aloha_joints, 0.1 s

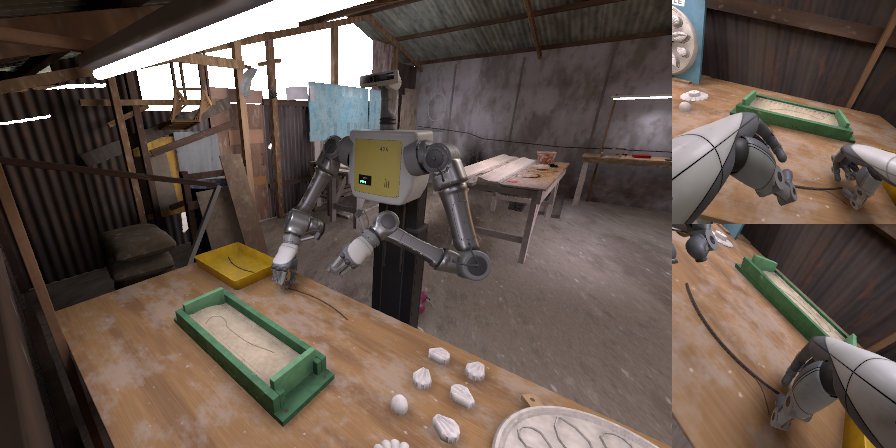R joints 21 22 -47 116 7 -82 42, 549 -61 831, 0 1 -100, 95 30 0, 5, tips 17 35 122, 18 66 124, 7 47 80, -11 43 72. L joints 5 29 -45 137 -9 -72 98, 491 85 925, 29 -64 -71, -91 -41 0, 3, tips 17 -36 122, 19 -65 123, 7 -47 80, -11 -44 72. Torso joints 761. Base. Camera 1134 666 1382, -71 -62 -33, -65 76 0
[0.082, 0.511, -0.781, 2.384, -0.161, -1.256, 1.714, 0.03, 0.017, -0.036, 0.122, 0.019, -0.065, 0.123, 0.007, -0.047, 0.080, -0.011, -0.044, 0.072, 0.375, 0.386, -0.822, 2.023, 0.130, -1.440, 0.739, 0.05, 0.017, 0.035, 0.122, 0.018, 0.066, 0.124, 0.007, 0.047, 0.080, -0.011, 0.043, 0.072, 0.761, 0.000, 0.000, 0.000]

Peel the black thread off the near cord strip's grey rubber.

[0.082, 0.511, -0.781, 2.384, -0.160, -1.255, 1.714, 0.03, 0.018, -0.036, 0.122, 0.019, -0.065, 0.123, 0.007, -0.047, 0.080, -0.011, -0.044, 0.072, 0.370, 0.383, -0.831, 2.003, 0.122, -1.423, 0.735, 0.00, 0.018, 0.039, 0.122, 0.019, 0.061, 0.124, 0.007, 0.047, 0.080, -0.011, 0.043, 0.072, 0.761, 0.000, 0.000, 0.000]
